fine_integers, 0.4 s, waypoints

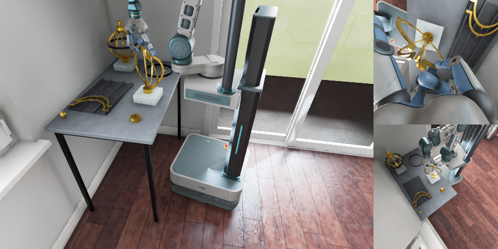R 425 128 1031, 3 0 -100, 92 -40 2, 84, tips 0 -126 136, 10 0 155, 0 -23 99, -9 0 155. Base. Camera -201 1130 1457, 26 -74 -62, -94 -34 2
42461,12830,103118,26169,17106,353,8383,0,-12629,13575,962,0,15466,0,-2346,9858,-944,0,15457,0,0,0

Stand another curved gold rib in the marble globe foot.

42493,12857,102351,26170,17103,363,8383,0,-12634,13570,-235,0,14757,0,-2348,9908,166,0,14838,3,0,-1
